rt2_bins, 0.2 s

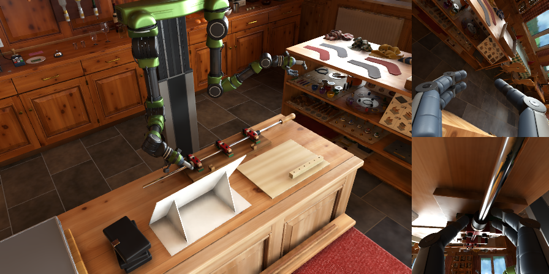R 443 -260 921, -9 57 -81, -97 -24 -6, 39, tips 0 -29 146, 12 27 147, -12 27 147. L 355 623 1143, 23 78 -58, 72 27 64, 49, tips 0 34 145, 12 -32 146, -12 -32 146. Base. Camera 1543 -829 1967, -69 43 -58, 57 82 -6

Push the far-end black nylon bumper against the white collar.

0 128 128 126 128 128 128 197 128 130 128 128 126 128 128 126 128 128 128 128 128 128 128 155 128 128 128 128 128 128 128 128 128 128 128 128
